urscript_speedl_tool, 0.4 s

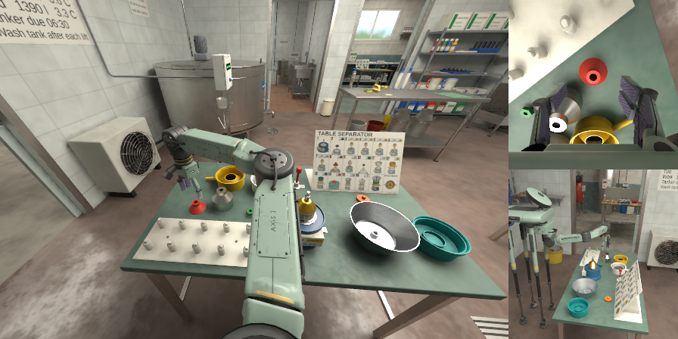R -258 487 524, 0 100 0, -78 0 62, 86. Base. Camera 586, 0 58 81, 100 0 0

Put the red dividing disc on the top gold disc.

speedl(in_tool([0.001, 0.000, 0.032, 0.00, 0.00, 0.00]), a=5)
rq_move(144)
set_base([0.000, 0.000, 0.000])
